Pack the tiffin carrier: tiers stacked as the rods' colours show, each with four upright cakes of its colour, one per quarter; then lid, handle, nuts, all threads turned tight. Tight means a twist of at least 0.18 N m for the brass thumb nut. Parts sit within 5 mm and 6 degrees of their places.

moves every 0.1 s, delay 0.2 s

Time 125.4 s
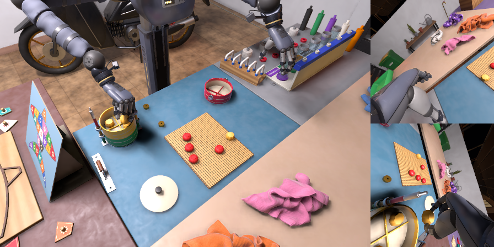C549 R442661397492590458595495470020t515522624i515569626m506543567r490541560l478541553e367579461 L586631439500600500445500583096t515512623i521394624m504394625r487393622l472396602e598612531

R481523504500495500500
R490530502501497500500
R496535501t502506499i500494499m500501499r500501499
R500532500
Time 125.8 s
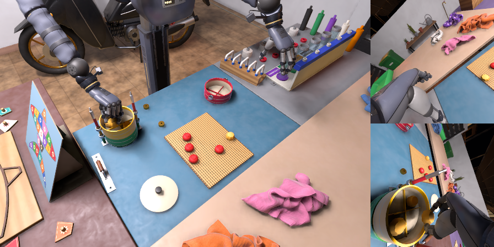C549 R431670399496590457598495480020t515522624i515569626m506543567r490541560l478541553e368570462 L586631439500600500445500583096t515512623i521394624m504394625r487393622l472396602e598612531

R501523500
R500513500
R501505500
hold
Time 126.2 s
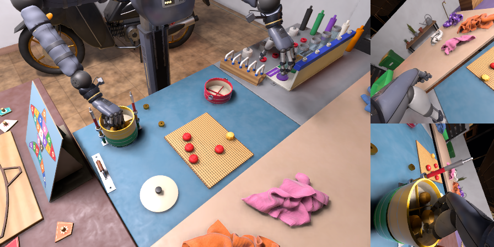C549 R430682399497591458598495481020t516522624i515570626m506544566r490542559l478541553e367581460 L586631439500600500445500583096t515512623i521394624m504394625r487393622l472396602e598612531

R500501501t499506499
hold
R500501500
hold
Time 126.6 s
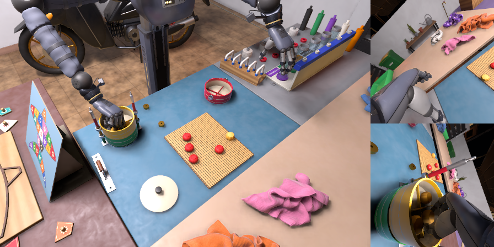C549 R430683400497591458598495481020t515522624i515570626m506544566r490542559l478541553e367583460 L586631439500600500445500583096t515512623i521394624m504394625r487393622l472396602e598612531

hold
R500500500t501504499i501496499
Rt500501500i500499500
R500499500t500499500i500501500
R500497500t500498500i500502500
R500490500t500496500i500504500
R500481500t500495500i500506500m500500501r500500501l500500501
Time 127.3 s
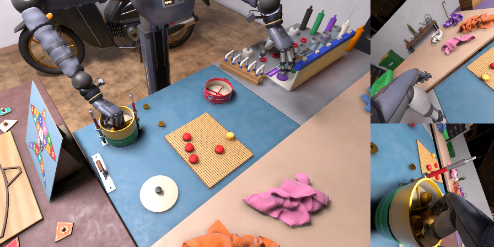C549 R430682400496591458598495481022t515521624i515571626m506544566r490542559l478541553e367583460 L586631439500600500445500583096t515512623i521394624m504394625r487393622l472396602e598612531

R500470500t500494500i500508500m500499504r500498503l500499502
R503464500m500499505r500499505l501498503
R512466500501502500500m500500505r500499505l501499503
R521471500503503499500m500500504r500501503l501499503
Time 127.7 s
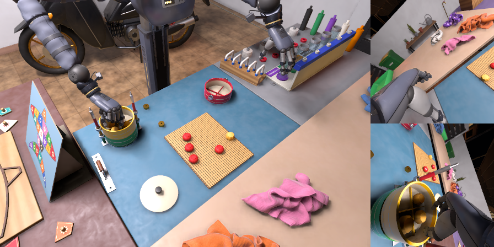C549 R430673399496591458598495481031t515515624i515578626m506544569r490541561l478540555e368575461 L586631439500600500445500583096t515512623i521394624m504394625r487393622l472396602e598612531

R534477500506505499500r500500502
R542483500507506499500m500500502l500500502
R539490500506506498500e504517488
R530494499505504498500r500500501e496529494
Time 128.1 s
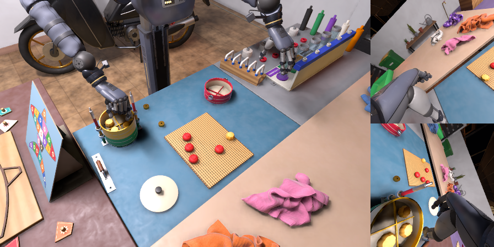C549 R441661400495593464597496475033t515514624i515580626m506543573r490541565l479538558e372565459 L586631439500600500445500583096t515512623i521394624m504394625r487393622l472396602e598612531

R524497499504503498500e491543499
R520497499503504499500e488567507
R525498499504505499500e496592507
R537498500505505498500e515596499
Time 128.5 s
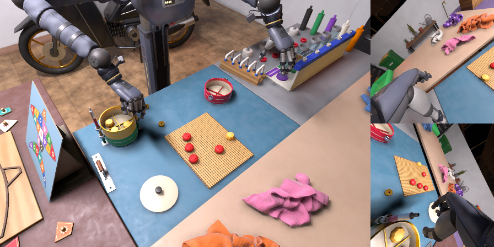C549 R454659400494596471595496468033t515514624i515580626m506544574r490540566l479539559e371577455 L586631439500600500445500583096t515512623i521394624m504394625r487393622l472396602e598612531

R544500500507505498500
R549502500507506498500
R552503500508508497500
R554504500508508496500
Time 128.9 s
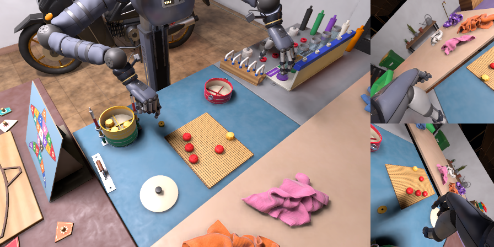C549 R469659400495598480592497461033t515514624i515580626m506544574r490540566l479539559e376614455 L586631439500600500445500583096t515512623i521394624m504394625r487393622l472396602e598612531

R553505500508508496500
R552507501507508496500
R552509500507507496500
R551510500507507496500
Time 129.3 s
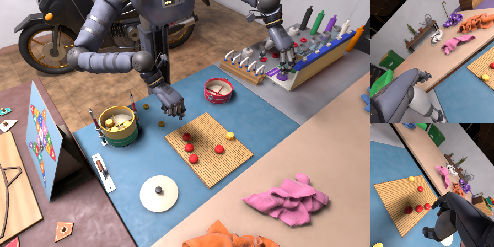C549 R493661401498600493586498450033t515514624i515580626m506544574r490540566l479539559e399632447 L586631439500600500444500583096t515512623i521394624m504394625r487393622l472396602e598612531

R551511500507508495500
R550513500507508495500
R550515500507507495500
R549517500506507495500
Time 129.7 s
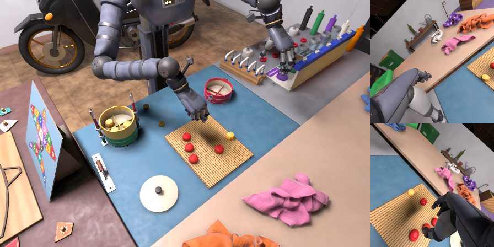C549 R515666402504600504580499440033t515514624i515580626m506544574r490540566l479539559e420640444 L586631439500600500444500583096t515512623i521394624m504394625r487393622l472396602e598612531

R548521501506508495500
R545524500505508494500
R542527500504507495500
R533529500503505496500
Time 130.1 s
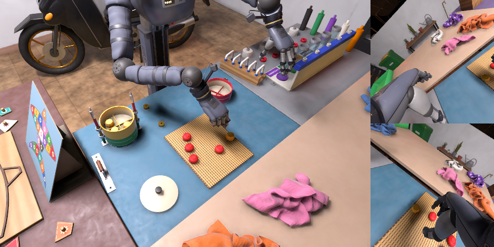C549 R537674403512598514573501432033t515514624i515580626m506544574r490540566l479539559e440643446 L586631439500600500444500583096t515512623i521394624m504394625r487393622l472396602e598612531

R523530500503503497500
R511526499501502498500
R503518499e501501501
R499510500e497499498
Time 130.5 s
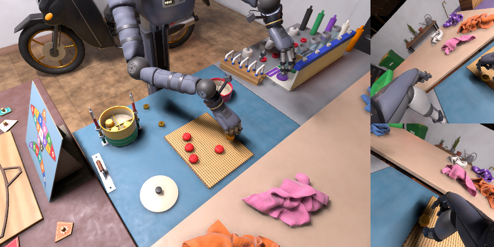C549 R550686403518597518569501427033t515514624i515580626m506544574r490540566l479539559e454645450 L586631439500600500445500583096t515512623i521394624m504394625r487393622l472396602e598612531

R499504500
R500501500
hold
hold
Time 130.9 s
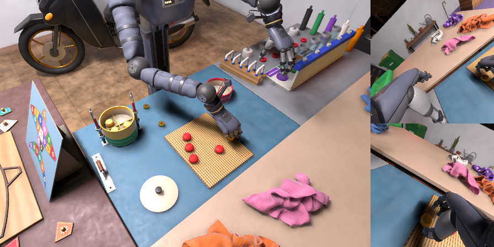C549 R550690403518597517568500427033t515514624i515580626m506544574r490540566l479539559e454645450 L586631439500600500445500583096t515512623i521394624m504394625r487393622l472396602e598612531

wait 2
R500504500t500504500i500495500
R500509501t500505500
R500513501t500505500i500495500
R500513501t500504500i500494500
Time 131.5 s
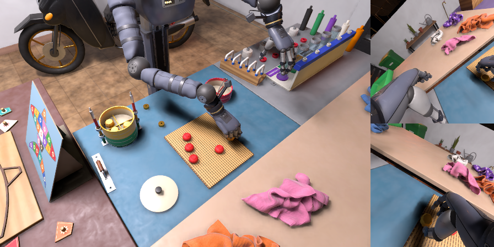C549 R550691403518597517568500427030t515515624i515578626m506544574r490540566l479539559e454645451 L586631439500600500445500583096t515512623i521394624m504394625r487393622l472396602e598612531

R500511501501500499500t500504500i500494500
R500508500t500504500i500494500
Rt500504500i500493500
Rt500500499i500497500
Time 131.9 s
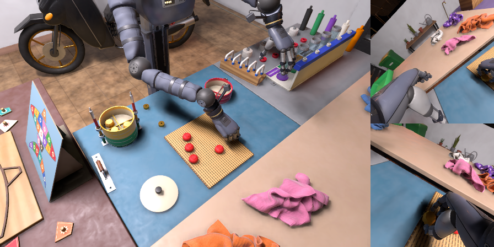C549 R550696403519597518568500427022t515521624i515571626m506544574r490540566l479539559e455646452 L586631439500600500445500583096t515512623i521394624m504394625r487393622l472396602e598612531

Rt500505499i501494498m500500499r500500499l500500499
Rt500506499i501494498m500500497r500500497l501500498
Rt501508499i501494498l501500497
Rm500500497r500500497
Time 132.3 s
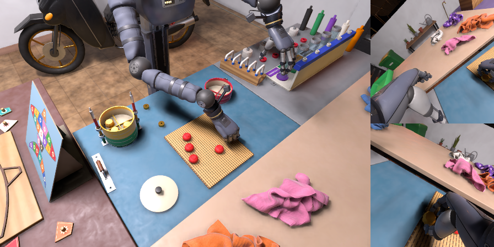C549 R551697403519596518568500427021t515520624i515568625m507544574r490540566l478539559e455646452 L586631439500600500445500583096t515512623i521394624m504394625r487393622l472396602e598612531

R499498500t501507499m500500497r500500497l500500498
R499490500t500506499m500500497r500500497l500501498
R498480499
R491471494m500500497r500501498l500501499
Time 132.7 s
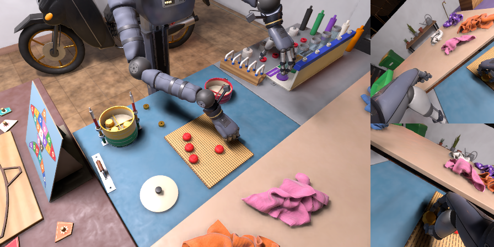C549 R550696403519596518568500427020t515521624i515569625m507544570r490540562l479539556e455646452 L586631439500600500445500583096t515512623i521394624m504394625r487393622l472396602e598612531

R481468490
R470469484
R462472481500499500500
R457474480
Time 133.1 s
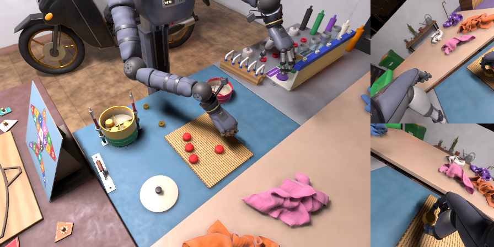C549 R545684400519597518568500427020t515521624i515569625m507544566r490541560l478540554e450644449 L586631439500600500445500583096t515512623i521394624m504394625r487393622l472396602e598612531

R455477482500498500500
R453480485500497500500
R451482486500496500500
R450483489501496500500
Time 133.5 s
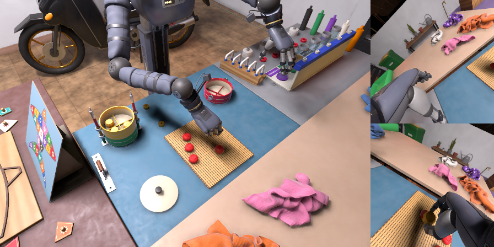C549 R526673391519597518570499428020t515521624i515569625m507544566r490541559l478540554e436642444 L586631439500600500445500583096t515512623i521394624m504394625r487393622l472396602e598612531

R450484492501495500500
R449485496500494500500
R449487499500494501500
R449488503500493501500
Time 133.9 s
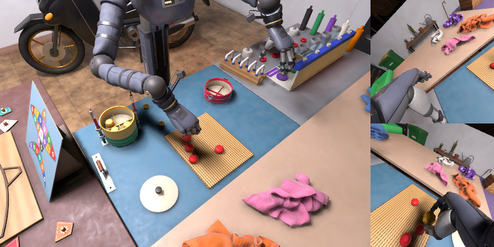C549 R505666387518597519574499433020t515521624i515569625m507544566r490541559l478540554e420638443 L586631439500600500445500583096t515512623i521394624m504394625r487393622l472396602e598612531

R448489507501492500500
R449491511501491500500
R450492514500490500500e458481514
R451494519500490500500
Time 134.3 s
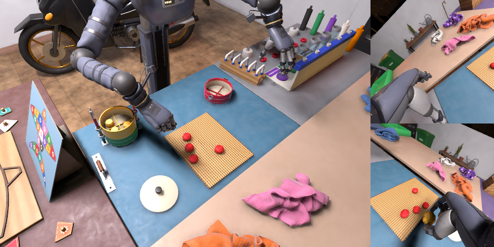C549 R482661388515597521581500441020t515521624i515569625m507544566r490541559l478540554e402633446 L586631439500600500445500583096t515512623i521394624m504394625r487393622l472396602e598612531

R451496522501489500500
R453498526501488500500
R455500528501488500500
R457504531501488500500e470483527
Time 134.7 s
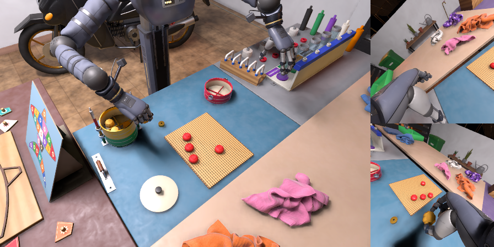C549 R461659397512597523589499455020t515521624i515569625m507544566r490541559l478540554e384624453 L586631439500600500445500583096t515512623i521394624m504394625r487393622l472396602e598612531

R459507532501488501500t501507499i500494499l500501499e476493530
R464512532501489501500
R469518529501490500500
R478525521501493500500
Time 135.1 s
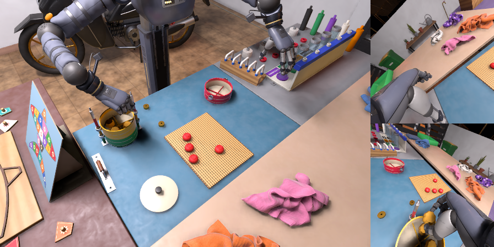C549 R442660410508597524596500471020t515521624i515569625m507544566r490541559l478541554e370617465 L586631439500600500445500583096t515512623i521394624m504394625r487393622l472396602e598612531

R487530513500496501500
R494534506500498501500
R498536502
R500529500
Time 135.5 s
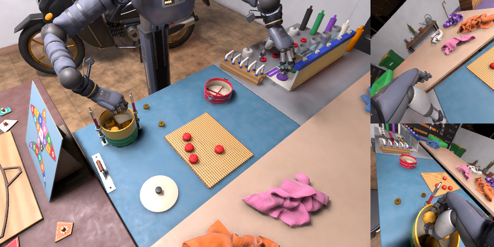C549 R434671418505597525598500480020t515521624i514569625m507544566r490541559l478541553e368622475 L586631439500600500445500583096t515512623i521394624m504394625r487393622l472396602e598612531

R500520500
R500510500
R501504500
hold
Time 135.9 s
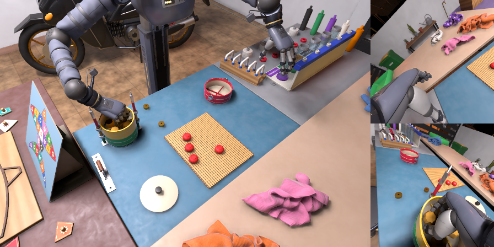C549 R434682418505597525598500481020t515521624i514569625m507544566r490541559l478541553e370627476 L586631439500600500445500583096t515512623i521394624m504394625r487393622l472396602e598612531

R500501500
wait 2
Rt500503500i501497500
R500500500t499500500i500499500
Rt500498500i500501500
R500498501t500497500i500503500
R500492501t500496500i500504500
R500484500t500493500i500509500m500500502r500500502l500500501e495491498
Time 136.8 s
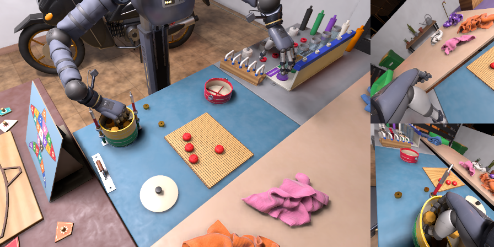C549 R434682418505597525598500481022t515520624i515570625m507544566r490541559l478541553e370628475 L586631439500600500445500583096t515512623i521394624m504394625r487393622l472396602e598612531

R500474500t500495500i500508500m500500505r500500503l501498503e494487497
R500466500m500500506r500500503e494486497
R500460500m500500505r500500503l500500502
R500456500l500500502
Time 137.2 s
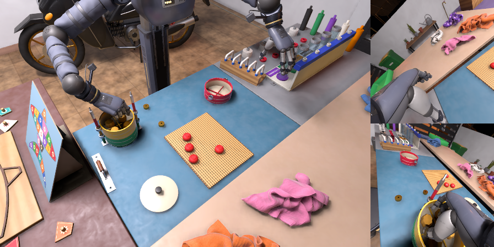C549 R434674418505597525598500480033t515514624i515579626m507544570r490541561l479540555e368624475 L586631439500600500445500583096t515512623i521394624m504394625r487393622l472396602e598612531

R500454500m500500502r500500502
R500455501r500500502l501499503
R500461501l500500502
R500468500r500499501
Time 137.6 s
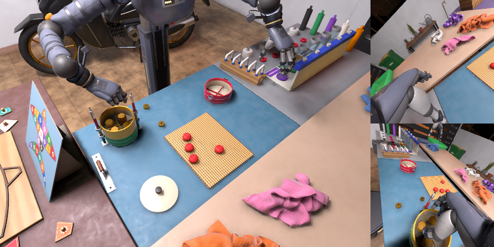C549 R434655418505597525598500480034t515513624i515580626m507544574r490541564l479539558e366619474 L586631439500600500445500583096t515512623i521394624m504394625r487393622l472396602e598612531

R500476499r500499501
R500483500
R500491500
R500497500
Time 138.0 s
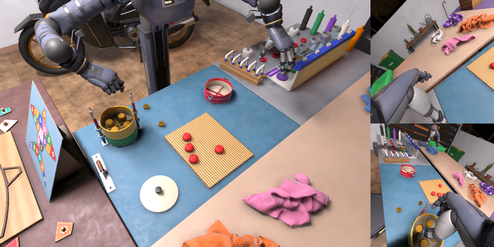C549 R434642418505597525598500480034t515513624i515580626m507544574r490540566l478539560e366616471 L586631439500600500445500583096t515512623i521394624m504394625r487393622l472396602e598612531

hold
hold
R500498500e499495500 L500498500
R500491500e499488500 L500491500e500491500
R500483500e499482500 L500483500e500483500
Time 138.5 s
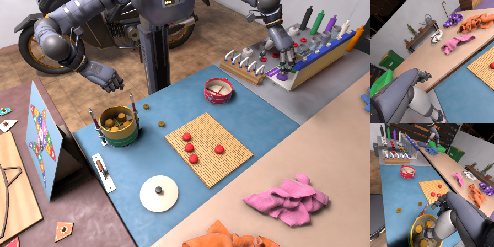C549 R434641418505597525598500480034t515513624i515580626m507544574r490540566l478539560e366615471 L586631439500600500445500583096t515512623i521394624m504394625r487393622l472396602e598612531

R500477501e500479500 L500477501e500479499
R500477501e500479500 L500476501e500478499
R500480501e500480500 L500480500e500480500
R500487500e500484501 L500487500e500485501
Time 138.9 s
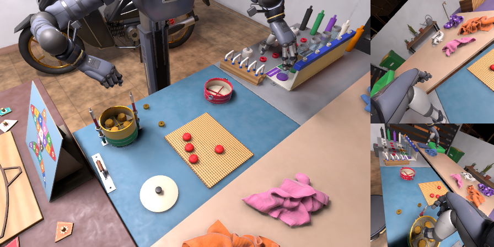C549 R434634418505597525598500480034t515513624i515580626m507544574r490540566l478539560e366608471 L586625439500600500444500583096t515512623i521394624m504394625r487393622l472396602e598606531

hold
hold
hold
hold
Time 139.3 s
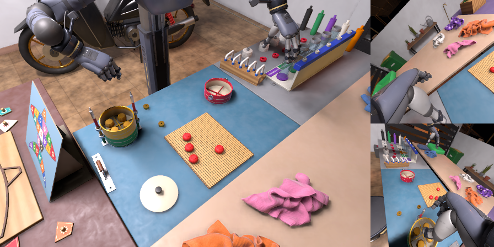C549 R434628418505597525598500481034t515513624i515580626m507544574r490540566l478539560e366601471 L586619439500600500445500583096t515512623i521394624m504394625r487393622l472396602e598599531

hold
Ri500501500
Rt500496501i501506501m499500508r500499503 L500500500
Rt500487501i503515501m498508528r500498518l501497510
Rt500480500i505520500m498535546r498518545l500505533
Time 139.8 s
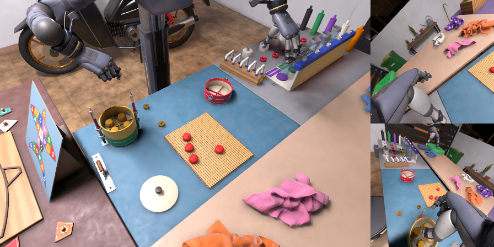C549 R434629418505597525598500480034t515513624i515581626m507544574r490540566l478539560e366602471 L586619439500600500445500583096t515512623i521394624m504394625r487393622l472396602e598600531

Rt500480498i505518498m498557540r496552551l496534547
Rm500545521r497565533l491563531
Rm500527503r500548509
Rm500513499r501519498l498529495
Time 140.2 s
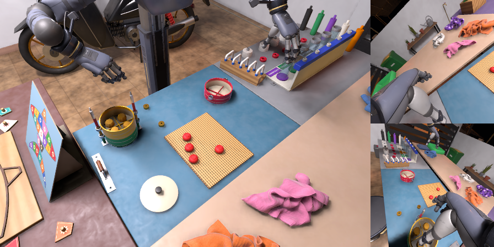C549 R434629418505597525598500481089t515491624i520604625m504587625r487572620l476557605e366602471 L586619439500600500445500583096t515512623i521394624m504394625r487393622l472396602e598600531

Rr500507498l501509496
R503501502t500506501i500494501m500491500r500495499l501482504
R510503507499500499500t500511501i500488500r500488500l500475505
R519505513498499499500t500515501m500488500r500487500l500479503
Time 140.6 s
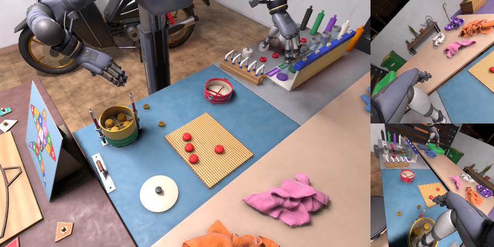C549 R434629418505597525598500480096t515488623i521604625m504605625r487605621l472600604e366602471 L586619439500600500445500583096t515512623i521394624m504394625r487393622l472396602e598600531

R528508519498499498500t500513500i501494498m500488500r500487500l501486500
R535511523497499498500t500512500i501492499m500488500r500488500l501495500
R540513526496499497500t500512500i500487500m500488500r500488500l500496500
R542513528496499497500t500512500i500487500m500488500r500488500l500498500e501502500
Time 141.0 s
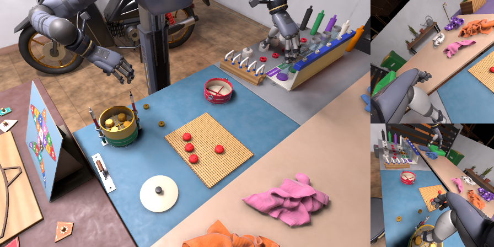C549 R443632424507597523598498482069t515505624i521591625m504587625r488588621l472572609e366604472 L586619439500600500445500583096t515512623i521394624m504394625r487393622l472396602e598600531

R542514529496499497500t500511500i500487500m500488500r500488500e501497496
R542515529496499497500t500510500i500488500m500489500r500489500
R543516528496499497500t500509500i500494500m500495500r500495500
R543516527496499497500t500503500i500496500m500497500r500497500
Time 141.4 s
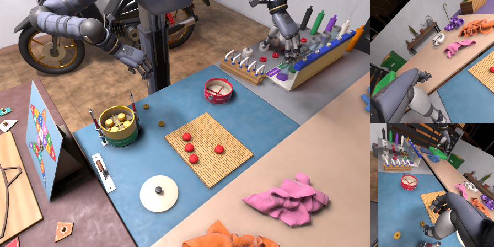C549 R461638436510598517598493484039t515519625i521574625m504572625r488572621l472569609e366604472 L586619439500600500445500583096t515512623i521394624m504394625r487393622l472396602e598599531

R542517527496499496500i500501500e517518485
R542518528496499496500t500504499i500497500m500497500e526541493
R543518528496499497500t500501500i500501500m500499500e533552498
R543518528496499497500t500505499i500498500m500499499e537552504
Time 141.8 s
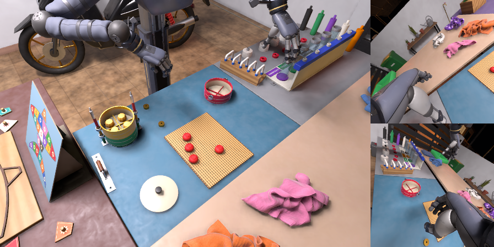C549 R479645448514598512598488486029t515524625i521569625m504567625r488568621l473569609e371606465 L586619439500600500444500583096t515512623i521394624m504394625r487393622l472396602e598600531

R542519528496499497500t499500500m500501500e539550509
R541520528496499497500e539546514
R541521527496499497500e539541517
R540523526496499497500e538536520
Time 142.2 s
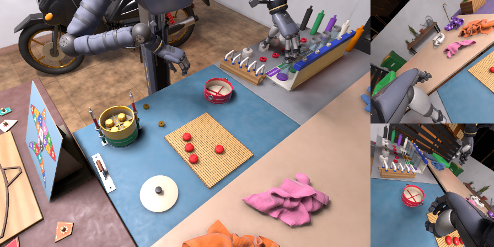C549 R498653460517598507598483488024t515528624i521567625m504566625r488568621l473569609e387628466 L586619439500600500445500583096t515512623i521394624m504394625r487393622l472396602e598599531

R539525526497499497500e535531523
R537527526497499497500e532526525
R536530524496499497500e528521526
R531532521497499497500e523517525
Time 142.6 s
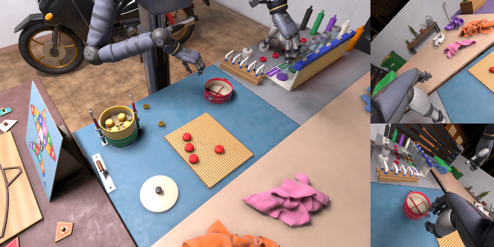C549 R515664472522598503597479491025t515527624i521567625m504567625r488568621l473569609e403644474 L586619439500600500445500583096t515512623i521394624m504394625r487393622l472396602e598600531

R523532516498499498500
R515530511
R507524505499500499500
R502516502
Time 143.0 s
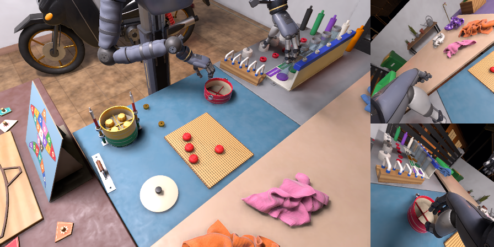C549 R527677480524597499597476493025t515527624i521567625m504567625r488568621l473569609e414651485 L586619439500600500444500583096t515512623i521394624m504394625r487393622l472396602e598600531

R500508500
R500503499
hold
hold
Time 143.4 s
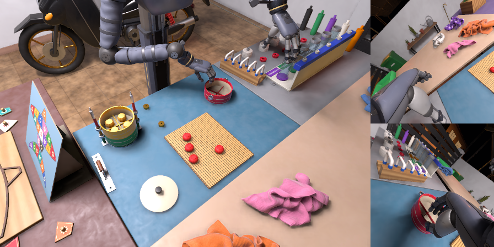C549 R528683481525597499597475493025t515527624i521567625m504567625r488568621l473569609e414652487 L586619439500600500445500583096t515512623i521394624m504394625r487393622l472396602e598600531

R499500500
hold
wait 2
R500507500t500504500i500496500m500495500r500495500l500495500
R500514500
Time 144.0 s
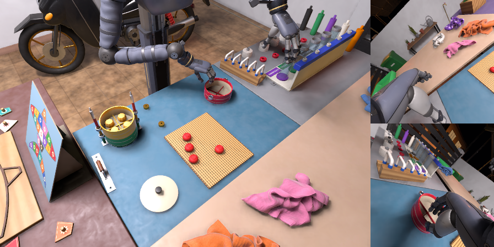C549 R528683481525597498597475493025t515527624i521567625m504567625r488568621l473569609e414652487 L586619439500600500445500583096t515512623i521394624m504394625r487393622l472396602e598600531

R499520500t500504500i500496500m500495500r500495500l500495500
R499521500t500503500i500496500m500495500r500495500l500495500
R499517501t500503500i500496500m500495500r500495500l500495500
R500512501t500503500i500495500m500494500r500495500l500495500
